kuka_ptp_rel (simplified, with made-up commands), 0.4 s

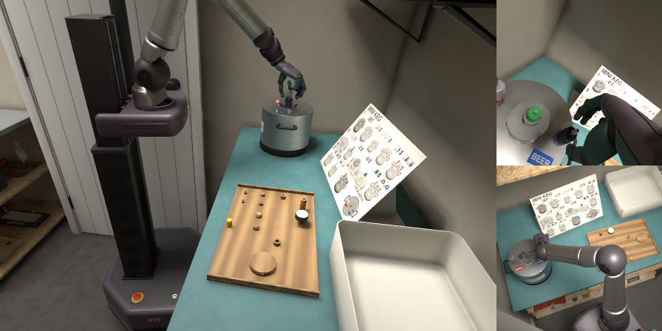R joints 13 26 38 109 110 -35 -94, 555 119 1047, 2 1 -100, 98 -21 1, 40, tips 15 19 124, 24 75 125, 6 75 125, -10 40 66, -22 39 60. Torso joints 736. Base. Camera 290 -996 1394, 9 85 -51, 100 -8 4

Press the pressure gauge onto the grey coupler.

PTP_REL {A1 6.83, A2 -2.15, A3 -3.51, A4 3.65, A5 -0.62, A6 3.67, A7 0.65}
GRIP(50.8)
